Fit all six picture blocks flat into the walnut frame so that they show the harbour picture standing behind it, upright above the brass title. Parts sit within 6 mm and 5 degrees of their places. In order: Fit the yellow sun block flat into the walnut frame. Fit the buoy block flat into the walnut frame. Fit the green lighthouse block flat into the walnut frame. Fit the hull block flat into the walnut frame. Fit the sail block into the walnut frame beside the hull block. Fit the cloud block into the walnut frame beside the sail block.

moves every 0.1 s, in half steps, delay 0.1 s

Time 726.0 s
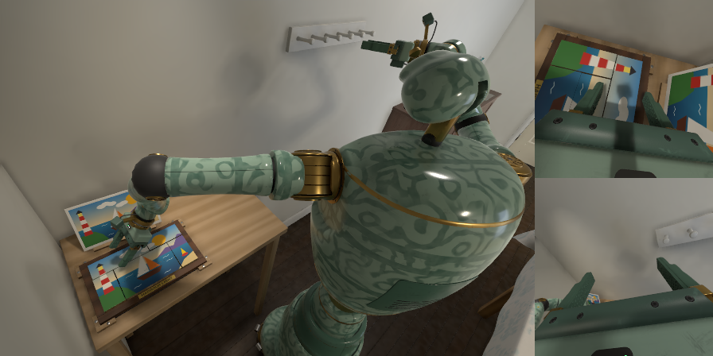C541 R582555469411507544545517588110e685599448 L408697364449575457435500576070e458598351

L568426496
L582430495
L586438495
L582448497
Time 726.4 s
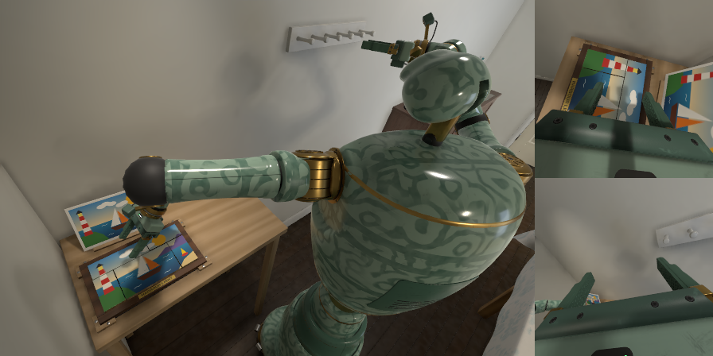C541 R582554469411507544545517588110e685599448 L421683364449575457435499576070e461589339

L572460495
L550474496
L528486497
L512496498
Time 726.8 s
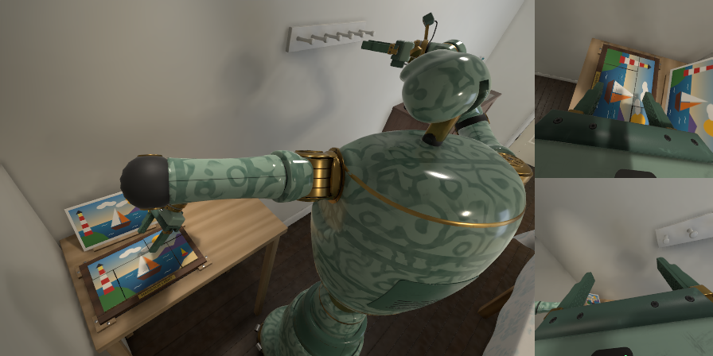C541 R582554469411507544545517588110e685599448 L435674364449575457435499576070e464584334

L504500498
hold
hold
hold
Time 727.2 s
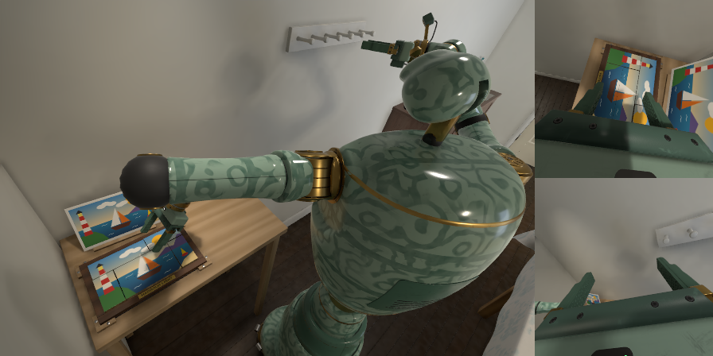C541 R582554469411507544545517588110e685599448 L437674363449575457435500576070e464584333

hold
hold
hold
hold
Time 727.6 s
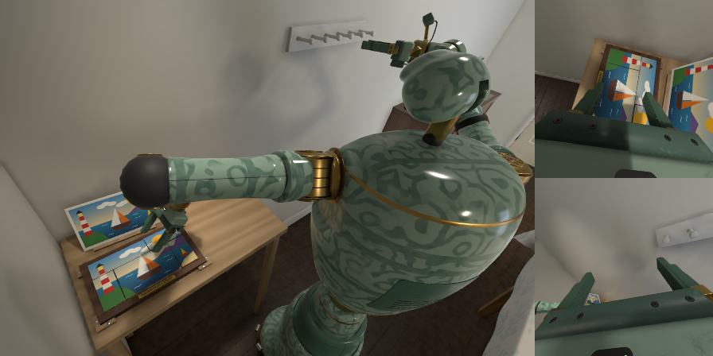C541 R582554469411507544545517588110e685599448 L437674363450575457435500576070e464584333

hold
hold
hold
hold
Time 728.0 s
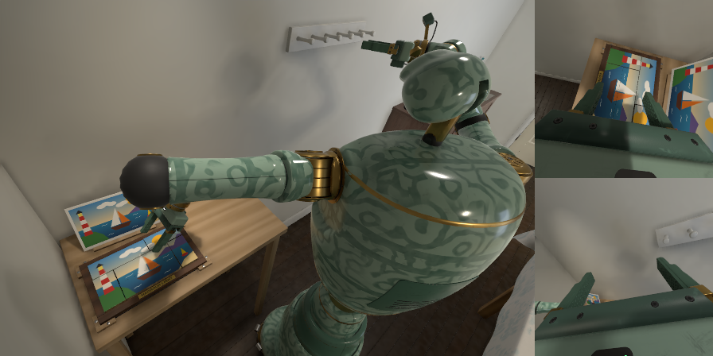C541 R582554469411507544545517588110e685599448 L437674363450575457435500576070e464584333

done
